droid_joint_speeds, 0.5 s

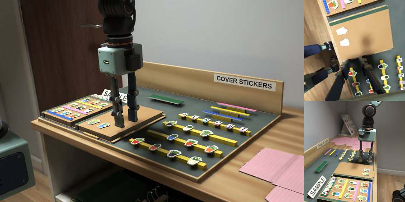R joints 0 26 12 122 -10 32 -77, 424 74 69, 0 0 -100, 100 10 0, 36. Torso joints 345. Camera -84 -603 400, 63 71 -33, 73 -68 -6

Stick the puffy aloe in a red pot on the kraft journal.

[0.49, 0.12, -0.01, -0.21, 0.00, 0.09, -0.52, 0.70, 0.000]
